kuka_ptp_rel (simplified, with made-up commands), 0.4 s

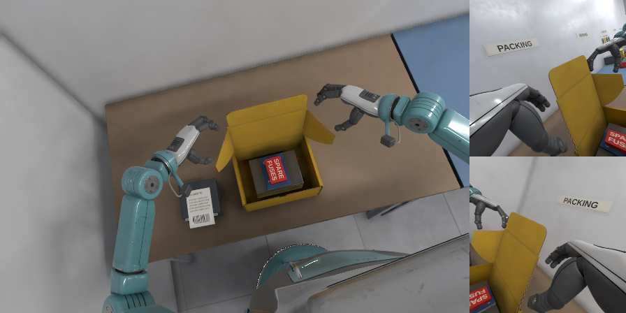R joints 31 44 -39 111 59 -41 19, 478 -110 272, 11 52 -85, 84 41 36, 70, tips 16 5 124, 21 89 125, 4 90 125. L joints 17 45 -14 107 78 -50 -5, 476 207 272, 11 -52 -85, -84 40 -36, 70, tips 15 -5 124, 21 -89 125, 4 -90 125. Torso joints 487. Base. Camera 131 133 1096, 34 2 -94, -22 -97 -10

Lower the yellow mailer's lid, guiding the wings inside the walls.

R: PTP_REL {A1 2.21, A2 -8.11, A3 -2.73, A4 -8.66, A5 -0.75, A6 1.82, A7 -1.03}
R: GRIP(69.8)
R: SET_thumb({thumb_x -1.6, thumb_y 0.1, thumb_z 0.2})
L: PTP_REL {A1 4.19, A2 -6.99, A3 -4.95, A4 -6.35, A5 -3.29, A6 1.79, A7 0.90}
L: GRIP(70.0)
